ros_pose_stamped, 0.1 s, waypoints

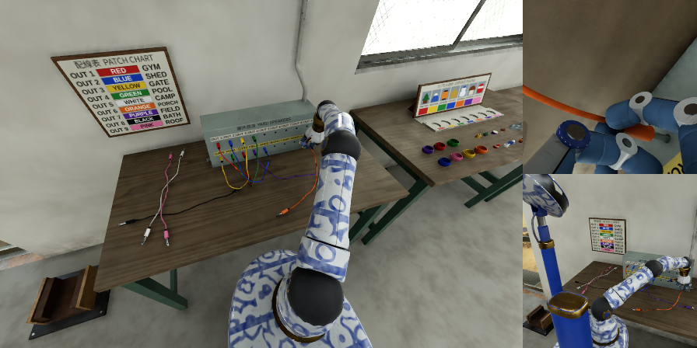R 658 -322 54, 22 -1 -98, 98 1 22, 14, tips 0 28 102, 8 1 130, -8 1 130. Base. Camera 15 128 705, 63 -19 -75, -29 -96 0
pose: {position: {x: 0.6579, y: -0.3218, z: 0.0540}, orientation: {x: 0.699, y: 0.707, z: 0.073, w: 0.080}}
gripper: {position: 0.0137}
thumb: {thumb_x: 0.0000, thumb_y: 0.0281, thumb_z: 0.1025}
index: {index_x: 0.0082, index_y: 0.0007, index_z: 0.1299}
middle: {middle_x: -0.0082, middle_y: 0.0009, middle_z: 0.1299}
base: {forward: 0.0000, left: 0.0000, turn_left: 0.000}

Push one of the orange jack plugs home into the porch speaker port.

pose: {position: {x: 0.6691, y: -0.3217, z: 0.0541}, orientation: {x: 0.696, y: 0.702, z: 0.102, w: 0.110}}
gripper: {position: 0.0006}
thumb: {thumb_x: 0.0000, thumb_y: 0.0282, thumb_z: 0.1024}
index: {index_x: -0.0021, index_y: -0.0003, index_z: 0.1229}
middle: {middle_x: 0.0038, middle_y: 0.0004, middle_z: 0.1219}
base: {forward: 0.0000, left: -0.0008, turn_left: 0.000}
